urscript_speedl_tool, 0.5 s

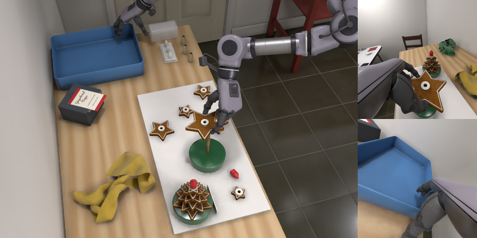R -204 1009 1267, 0 100 0, -100 0 -5, 96, tips 15 -12 123, 26 105 124, 5 106 125, -16 106 122, -40 102 103. L 89 887 703, -41 90 -12, -36 -4 93, 38, tips 15 -11 124, 24 -84 126, 5 -44 63, -12 -43 56, -28 -41 50. Base. Camera 1062, -1 78 63, 100 1 0

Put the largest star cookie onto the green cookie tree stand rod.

speedl(in_tool([0.000, 0.000, 0.000, 0.00, 0.00, 0.00]), a=5) # right
rq_move(0) # right
set_thumb([0.000, 0.000, 0.000]) # right
set_index([0.000, 0.000, 0.000]) # right
set_middle([0.000, 0.000, 0.000]) # right
set_ring([0.000, 0.000, 0.000]) # right
set_little([0.000, 0.000, 0.000]) # right
speedl(in_tool([-0.012, -0.042, 0.001, 0.00, 0.00, 0.00]), a=5) # left
rq_move(195) # left
set_thumb([0.000, 0.000, 0.000]) # left
set_index([0.000, 0.000, 0.000]) # left
set_middle([0.000, 0.000, 0.000]) # left
set_ring([0.000, 0.000, 0.000]) # left
set_little([0.000, 0.000, 0.000]) # left
set_base([0.000, 0.000, 0.000])
